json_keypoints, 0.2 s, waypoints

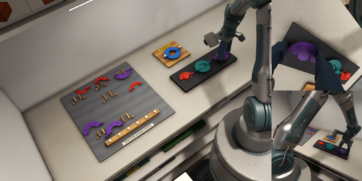R 432 -260 56, -6 24 -97, -25 94 24, 75. Base. Camera -142 602 1074, 54 -30 -78, -60 -79 -11
{"arm": {"points": [438.9, -288.1, 172.1, 444.0, -304.7, 44.2, 420.4, -215.1, 67.2]}, "base": [0.0, 0.0, 0.000]}

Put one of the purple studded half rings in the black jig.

{"arm": {"points": [436.2, -286.7, 167.5, 440.5, -301.2, 40.0, 418.8, -215.3, 62.2]}, "base": [-0.1, 0.0, 0.000]}
